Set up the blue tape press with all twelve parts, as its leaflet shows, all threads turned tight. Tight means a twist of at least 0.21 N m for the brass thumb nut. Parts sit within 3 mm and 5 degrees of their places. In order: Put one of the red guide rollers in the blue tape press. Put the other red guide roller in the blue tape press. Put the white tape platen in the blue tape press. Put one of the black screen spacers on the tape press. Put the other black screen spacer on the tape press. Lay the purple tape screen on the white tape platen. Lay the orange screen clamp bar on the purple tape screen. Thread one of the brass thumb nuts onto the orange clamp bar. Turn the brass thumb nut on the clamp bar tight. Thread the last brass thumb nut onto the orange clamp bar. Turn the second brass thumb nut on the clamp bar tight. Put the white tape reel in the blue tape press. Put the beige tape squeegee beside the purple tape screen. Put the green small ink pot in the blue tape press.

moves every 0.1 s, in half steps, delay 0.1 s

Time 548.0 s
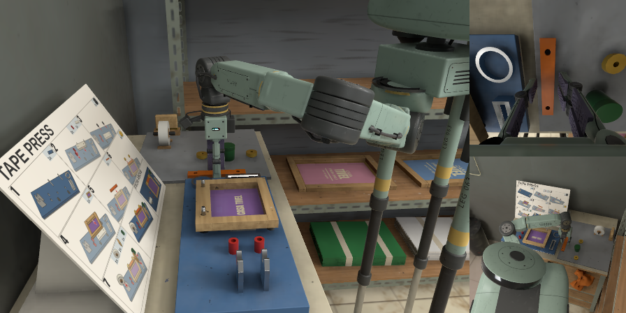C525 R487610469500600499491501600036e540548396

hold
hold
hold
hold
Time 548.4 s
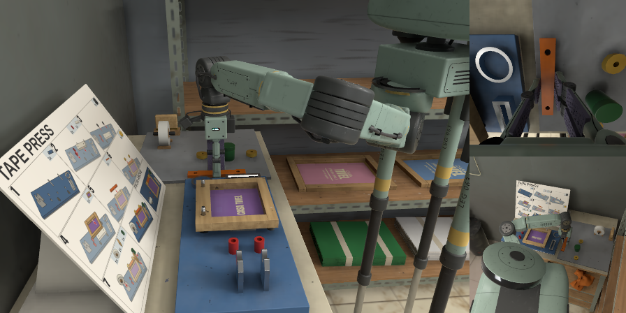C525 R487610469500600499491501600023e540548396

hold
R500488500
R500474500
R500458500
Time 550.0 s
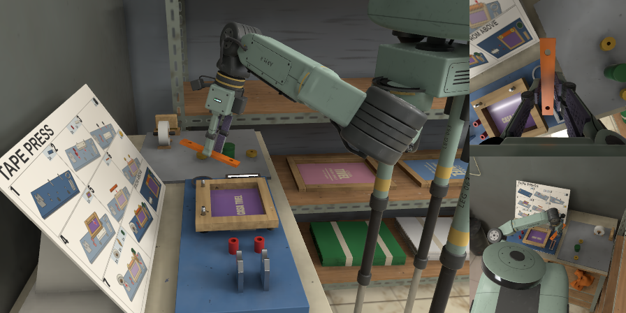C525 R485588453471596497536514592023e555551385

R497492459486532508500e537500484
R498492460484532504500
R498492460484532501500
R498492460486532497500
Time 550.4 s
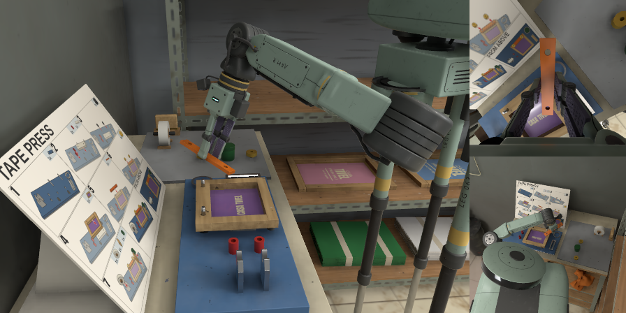C525 R484587444465593494556526579023e562552382

R497492459486532494500
R498494460486532491500
R498494460489532488500
R498492463492530486500
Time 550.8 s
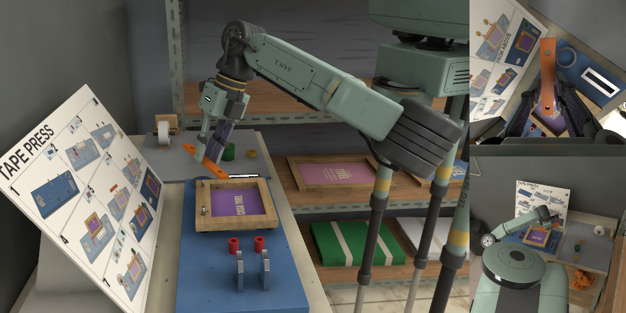C525 R484585435468595493575529559023e565553380

R498492463492532483500
R499494465493532481500
R499494465496530482500e497488506
R501494466499528479500e496484507
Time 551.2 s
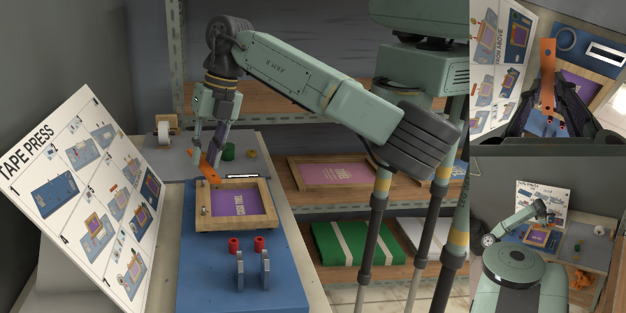C525 R483584427480598495590521538023e565554380

R499496467500528480500e494482508
R498502469502528482500e496478510
R499506470502524482500e493488507
R500516477500518486500e490504501
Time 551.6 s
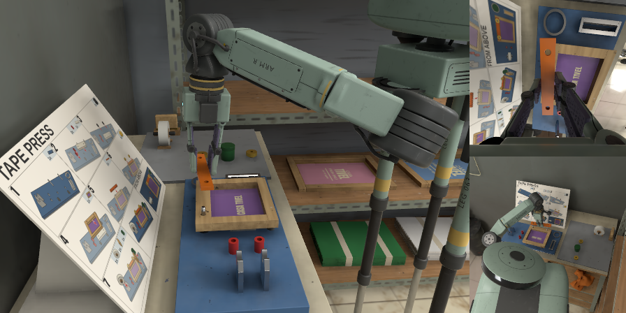C525 R483584420494600499598506518023e564550382

R500526486500514492500e497500500
R499524493e507490502
R500518497500502500500e506488503
R500512500e506494500
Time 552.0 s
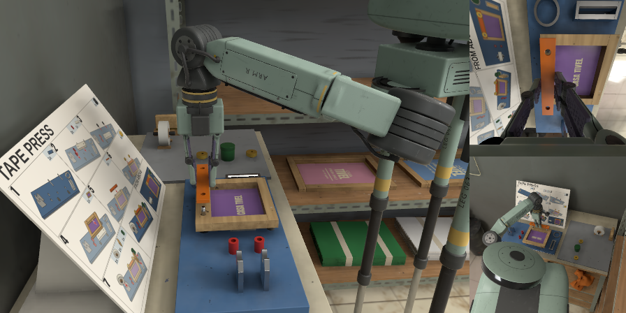C525 R483588417500600499600500510023e563550382

R500506500
hold
hold
hold
R500506500
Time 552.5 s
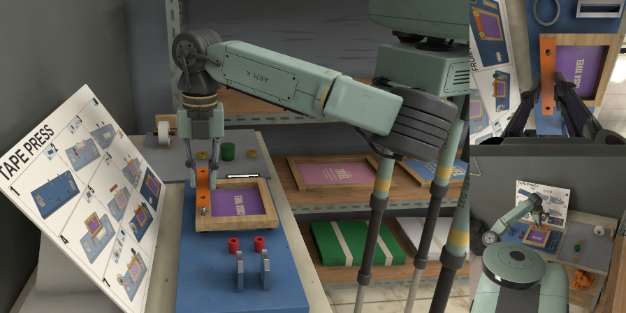C525 R483590417499600499600501509023e564549382

R501516501
R501522501
R500520500
R499518499
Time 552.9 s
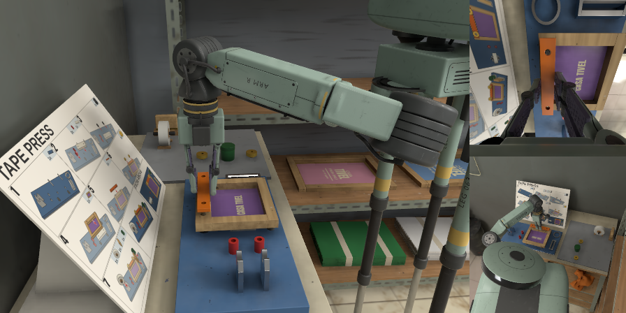C525 R483593417500600499600501509023e564550381

R500516500
hold
R500502500
hold
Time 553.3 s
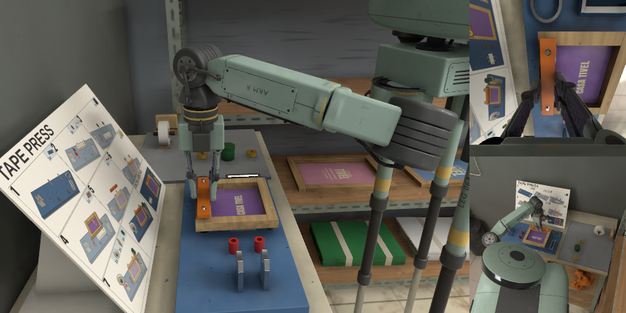C525 R483596417499600499600501509023e564552381

hold
R500504500
R500506500
hold
R500502500
hold
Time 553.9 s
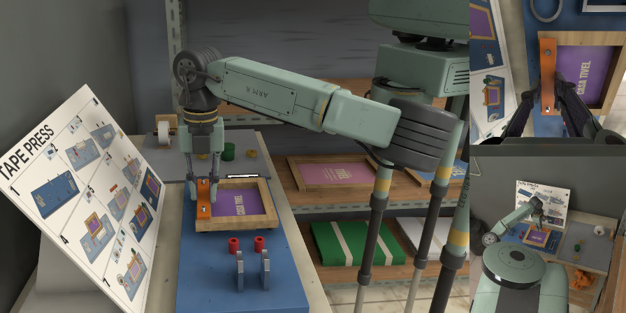C525 R483597417499600500600501509023e564552381

hold
R500500500499500499510
hold
hold
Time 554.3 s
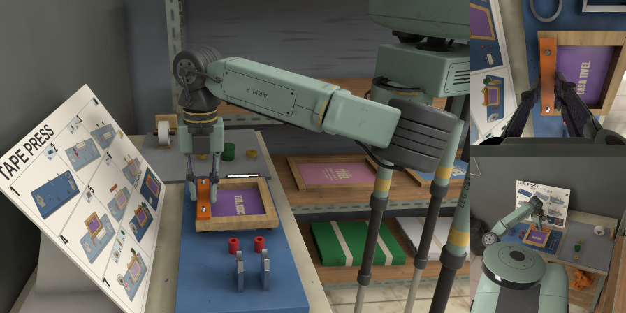C525 R483597417500600500600500509027e564552381

hold
R500494500
R500482500
R498470513500498506514
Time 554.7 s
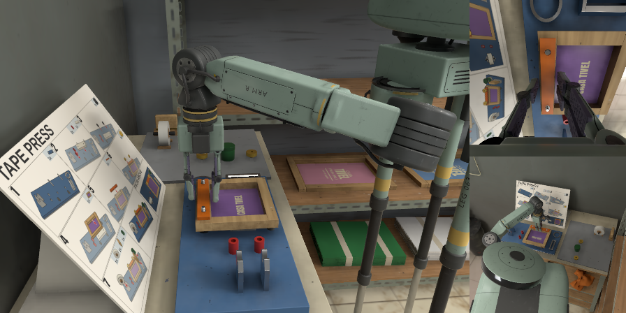C525 R483596417500600499600500509033e564552381

R495462532500490514500
R493466548498484521500
R492476561498480527500
R490488568499478528500
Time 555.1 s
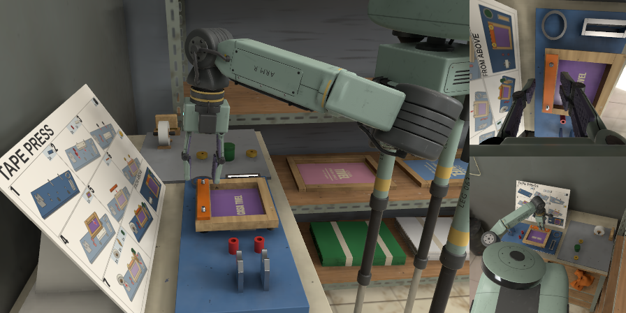C525 R482589425488599498598512518047e565548382

R490492573502478528500
R490494579505476526500e477512502
R488494586508474523500e459516509
R487496596514472517500e452502519
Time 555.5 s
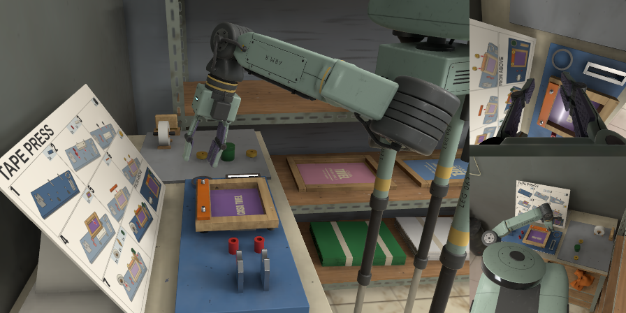C525 R480587442468595495588531535047e564546383

R488498600518472510500e436510526
R489500602520472500500e423510535
R488504600519470490500e421492551
R490504593514472483500e427480559
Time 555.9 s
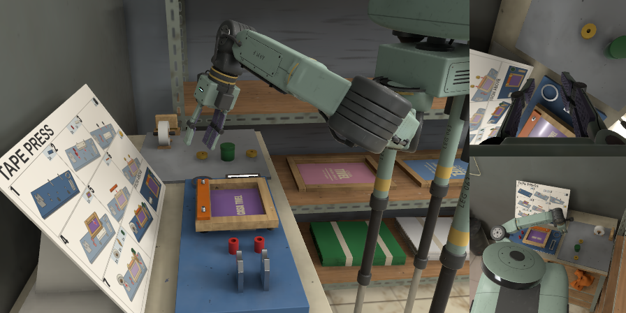C525 R477587464465594500577529557047e550547389

R494504586512474478500e425486566
R494508578508476473500e419512566
R496512571503478472500e424520568
R496522565502480473500
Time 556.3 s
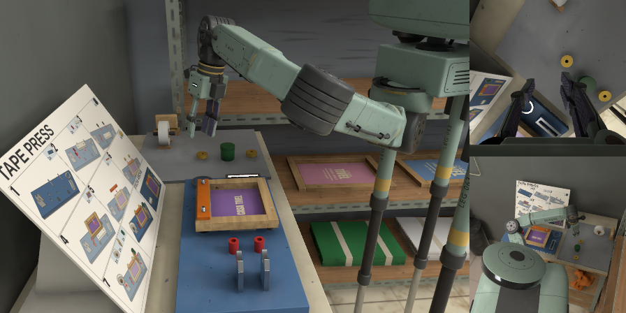C525 R476588482482598501567511573047e533546403

R496536559501482475500
R496546542500486480500
R498552524500492489500
R498542510500496497500
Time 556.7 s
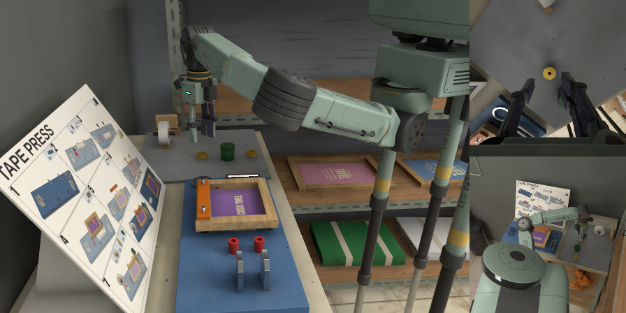C525 R475597494500600500559500581047e521549416

R500528503
R501516501
R500510500
hold
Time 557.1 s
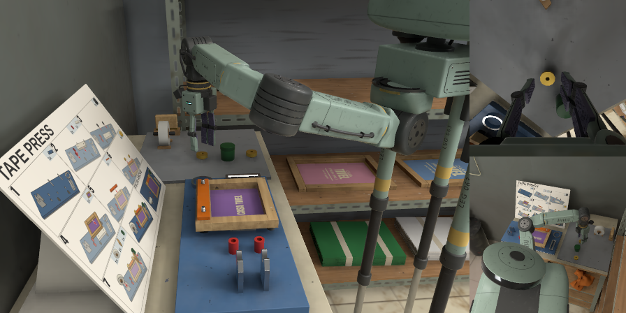C525 R475602494500600500558500582048e520552417

hold
hold
R500508500
R500516500
R500524500
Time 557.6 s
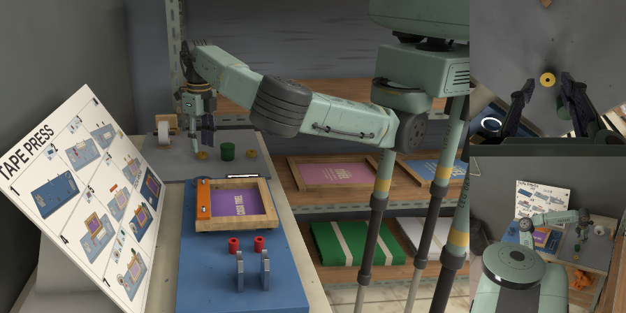C525 R475604494500600500558500582047e520552417

R500526500
R500522500
R500514500
hold
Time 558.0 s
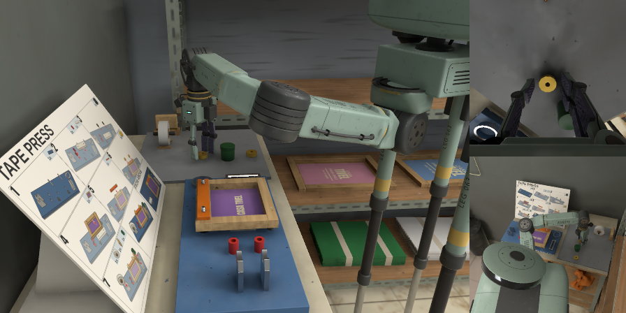C525 R475609494500600500558500582048e519555416

hold
R499500499500500500470
hold
R500500500
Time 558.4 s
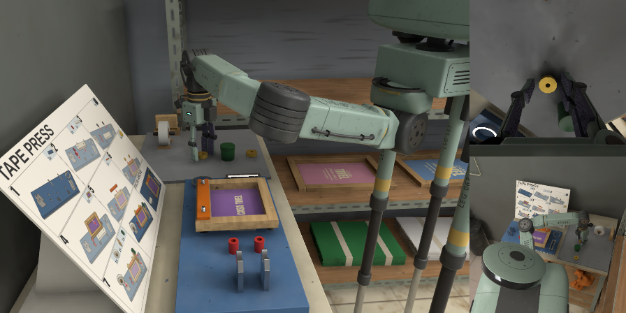C525 R475609494500600500558500582047e519555416

hold
hold
hold
hold
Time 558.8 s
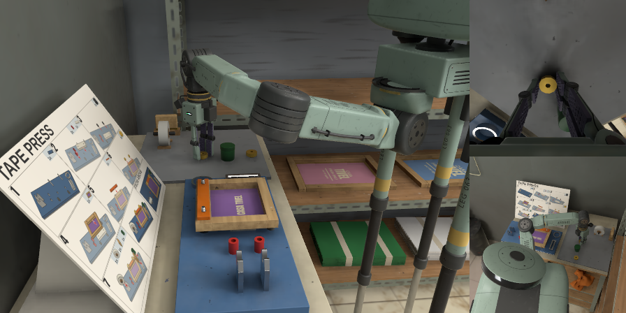C525 R475609494500600500558500582030e519555416

hold
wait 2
R500488500
R500474494501500501500
R501464475501494510500
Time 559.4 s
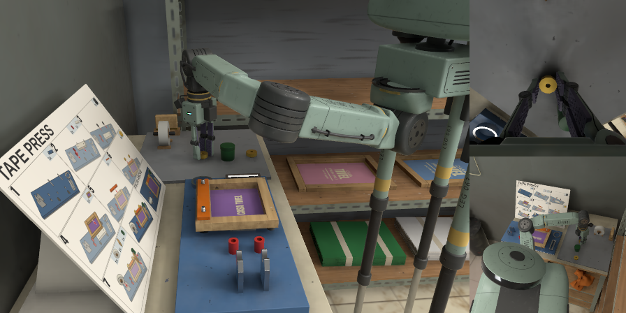C525 R475608494500600500558500582029e519555416

R504462452501486518500
R506466434501482524500
R507472424504478527500
R507476418505476528500e577498424
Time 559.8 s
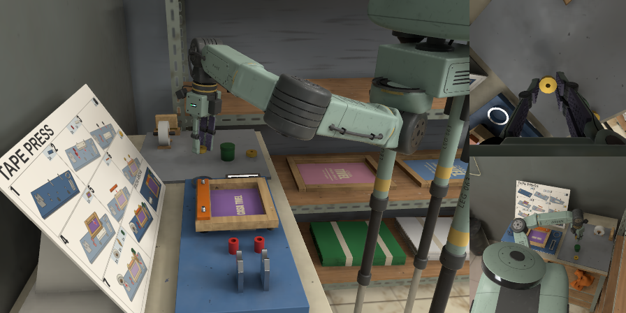C525 R476601485487599500550506586029e528550407

R507478412505476526500
R508478404504474521500
R509476397504472518500
R509476397503472511500
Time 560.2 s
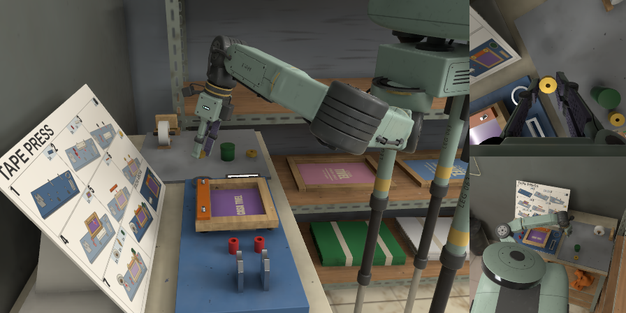C525 R477596465468595500531511595029e546550391

R511476396503470506500
R511476396503470497500
R512476394503470492500
R512476400506472486500
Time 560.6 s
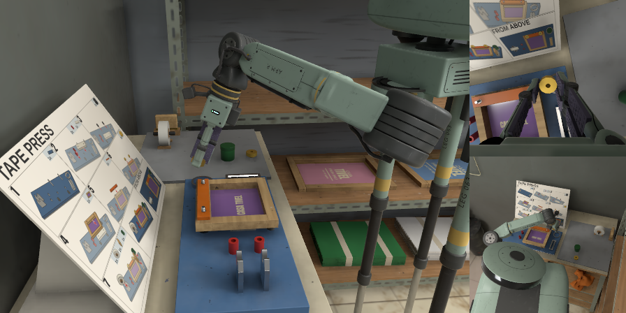C525 R480590442464593495508509599029e564550382

R512476403509472480500
R512480408509474475500e510496499
R510484415509476472500e499498501
R510490427509480472500
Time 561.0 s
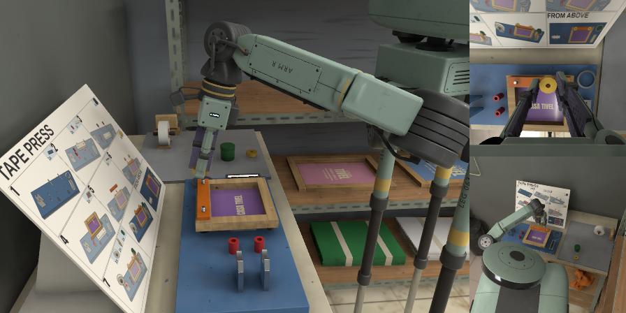C525 R482585420479598495488503599029e571550380

R510496432508482473500
R508510448505484482500
R504522466502488487500
R500524483
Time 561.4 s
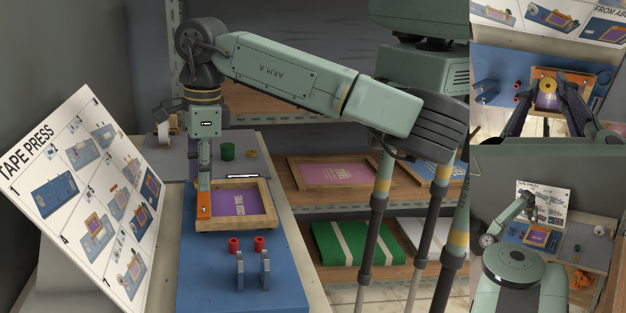C525 R484585406497600500475500597029e569549380

R500520494500500497500
R500512500
R501506501
hold
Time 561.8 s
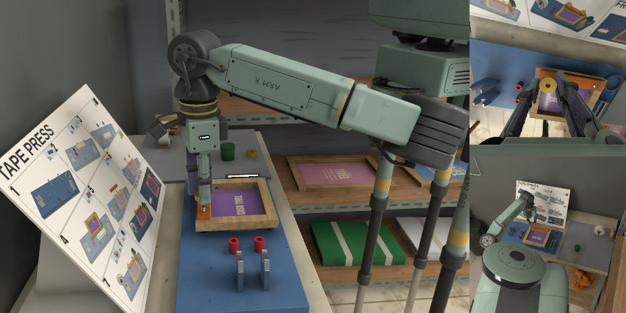C525 R484589403501600500472500596029e568551380

R500500500
hold
hold
R499506501
R499510501
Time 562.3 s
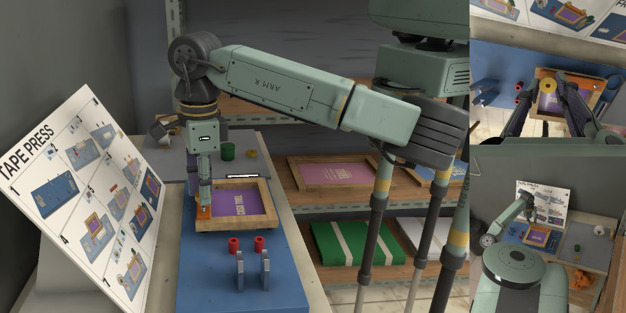C525 R485589403501600500473500596029e568551380

R497514500
R499516499
R500516500
R500512500500498500500
